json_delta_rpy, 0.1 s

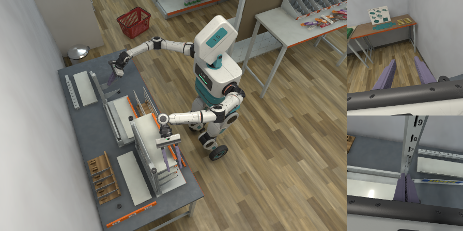R 704 -412 273, 62 -5 -79, -7 -100 0, 2. L 640 482 482, 21 86 -47, 97 -24 0, 54. Base. Camera 864 894 1709, -26 -48 -84, -87 49 -1

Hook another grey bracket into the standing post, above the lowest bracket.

{"right": {"position": {"x": 2.3, "y": -0.1, "z": 0.1}, "grip": 0.00}}
